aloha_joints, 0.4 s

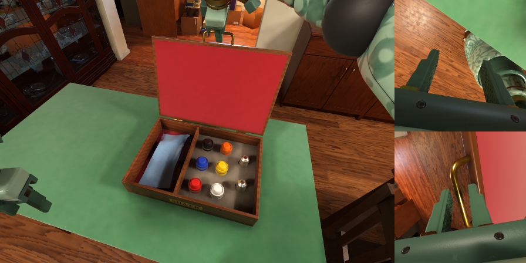R joints 112 3 -109 39 -119 88 -58, 709 -135 415, 49 -20 -85, -79 30 -53, 23. L joints 119 83 -124 139 113 -97 85, 300 333 242, 0 0 -100, 0 -100 0, 56. Torso joints 388. Base. Head -6 49. Camera 127 -8 642, 66 -6 -75, -10 -100 0
[2.074, 1.453, -2.167, 2.421, 1.978, -1.697, 1.478, 0.51, 1.947, 0.056, -1.900, 0.689, -2.078, 1.544, -1.006, 0.21, 0.388, 0.000, 0.000, 0.000, -0.098, 0.850]

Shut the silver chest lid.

[2.074, 1.453, -2.167, 2.422, 1.979, -1.698, 1.478, 0.51, 1.949, 0.058, -1.900, 0.693, -2.078, 1.546, -1.007, 0.08, 0.388, 0.000, 0.000, 0.000, -0.098, 0.849]
